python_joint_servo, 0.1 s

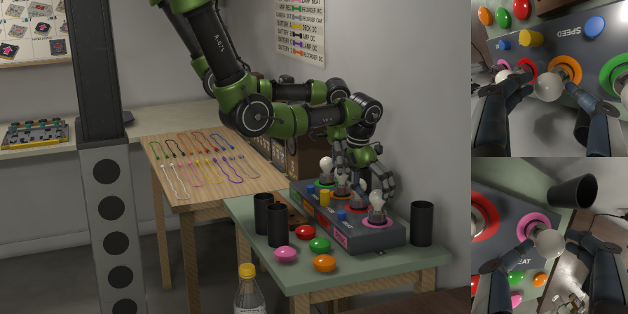R joints -12 14 74 11 -91 76, 563 -165 126, 21 -42 -88, 38 -79 47, 49, tips 0 -34 145, 12 33 146, -12 33 147. L joints -14 20 66 -12 -86 -87, 565 56 127, -10 -46 -88, 19 86 -47, 49, tips 0 34 146, 12 -33 147, -12 -33 147. Torso joints 815. Base. Camera -149 -1471 713, 24 92 -30, 96 -27 -6
right.servo_j([-0.202, 0.250, 1.298, 0.200, -1.595, 1.320])
right.gripper.move(0.049)
right.move_thumb(0.000, -0.034, 0.145)
right.move_index(0.012, 0.033, 0.146)
right.move_middle(-0.012, 0.033, 0.147)
left.servo_j([-0.245, 0.355, 1.150, -0.207, -1.505, -1.527])
left.gripper.move(0.049)
left.move_thumb(0.000, 0.034, 0.146)
left.move_index(0.012, -0.033, 0.147)
left.move_middle(-0.012, -0.033, 0.147)
torso.move(0.815)
base.move(0.000, 0.000, 0.000)

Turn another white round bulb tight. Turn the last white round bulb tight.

right.servo_j([-0.170, 0.184, 1.386, 0.132, -1.728, 0.683])
right.gripper.move(0.050)
right.move_thumb(0.000, -0.033, 0.145)
left.servo_j([-0.259, 0.293, 1.238, -0.175, -1.645, -1.007])
left.gripper.move(0.050)
